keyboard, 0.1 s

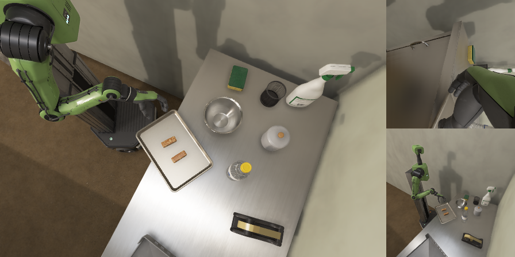R -151 982 336, 33 76 -56, 81 8 59, 57, tips 15 11 124, 21 83 125, 4 83 125, -12 84 122. Camera 1024, 1 97 26, 100 -1 0

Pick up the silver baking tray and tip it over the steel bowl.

> a3 f2 s1 k5 q5 x1 ring -1 -1 0
